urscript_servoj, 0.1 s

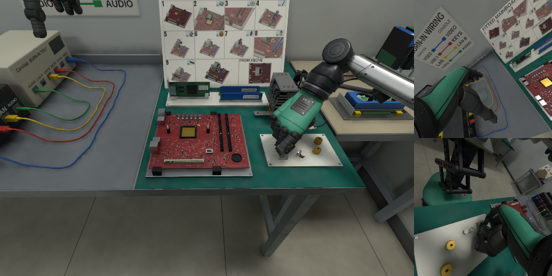R joints 84 46 -69 77 112 -98 -98, 521 -209 22, 3 1 -100, -64 77 -1, 14, tips 17 27 106, 17 66 108, 6 45 63, -10 42 56, -22 41 51. L joints 109 52 -59 98 72 -98 40, 572 233 299, 0 0 -100, -100 0 0, 96, tips 15 12 123, 21 -106 124, 4 -106 125, -12 -107 122, -28 -104 102. Torso joints 161. Base. Camera 191 -2 402, 70 -2 -72, -2 -100 1
servoj([1.4707, 0.8033, -1.2047, 1.3484, 1.9508, -1.7132, -1.7138]) # right
rq_move(218) # right
set_thumb([0.017, 0.027, 0.106]) # right
set_index([0.017, 0.066, 0.108]) # right
set_middle([0.006, 0.045, 0.063]) # right
set_ring([-0.010, 0.042, 0.056]) # right
set_little([-0.022, 0.041, 0.051]) # right
servoj([1.9029, 0.9062, -1.0243, 1.7155, 1.2570, -1.7087, 0.6961]) # left
rq_move(0) # left
set_thumb([0.015, 0.012, 0.123]) # left
set_index([0.021, -0.106, 0.124]) # left
set_middle([0.004, -0.106, 0.125]) # left
set_ring([-0.012, -0.107, 0.122]) # left
set_little([-0.028, -0.104, 0.102]) # left
set_torso([0.161])
set_base([0.000, 0.000, 0.0000])

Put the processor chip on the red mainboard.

servoj([1.5116, 0.7182, -1.2462, 1.2990, 1.9006, -1.8687, -1.9286]) # right
rq_move(255) # right
set_thumb([0.017, 0.033, 0.104]) # right
set_index([0.018, 0.060, 0.105]) # right
set_ring([-0.011, 0.043, 0.056]) # right
set_little([-0.021, 0.041, 0.051]) # right
servoj([1.9009, 0.9072, -1.0248, 1.7163, 1.2570, -1.7073, 0.6963]) # left
set_base([0.000, 0.000, 0.0002])
